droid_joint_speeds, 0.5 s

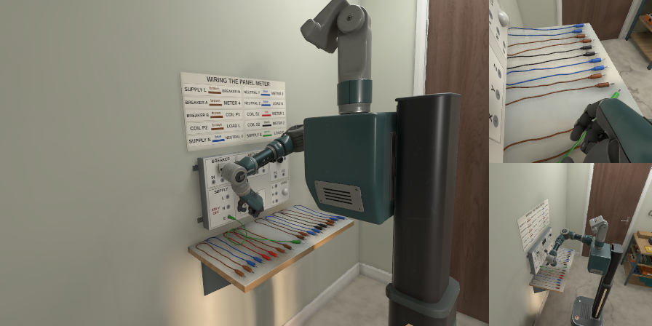R joints 91 16 -109 98 -102 102 39, 513 -42 118, 52 -4 -85, -51 -81 -28, 11, tips 18 28 106, 18 66 108, 6 44 74, -10 40 67, -21 39 60. Torso joints 712. Base. Camera -235 580 474, 76 -63 -15, -64 -76 -6

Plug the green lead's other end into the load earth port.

[-0.03, 0.29, 0.11, 0.18, 0.46, -0.11, 0.80, 0.88, 0.000, 0.000, 0.000, 0.000, 0.000, 0.000, 0.000, 0.000, 0.000, 0.000, 0.000, 0.000, 0.000, 0.000, 0.000, 0.006, 0.000, 0.000, 0.000]
